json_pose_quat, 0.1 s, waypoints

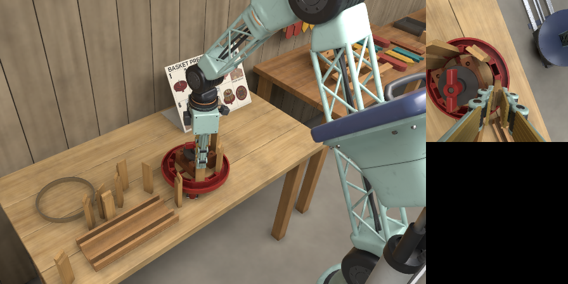R 670 29 176, 0 0 -100, -86 51 0, 15. Base. Camera -66 687 1096, 55 -53 -64, -66 -75 6
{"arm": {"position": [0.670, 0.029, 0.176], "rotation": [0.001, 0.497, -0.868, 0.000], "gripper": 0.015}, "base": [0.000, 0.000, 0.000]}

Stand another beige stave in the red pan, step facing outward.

{"arm": {"position": [0.670, 0.029, 0.177], "rotation": [0.001, 0.503, -0.864, 0.000], "gripper": 0.031}}
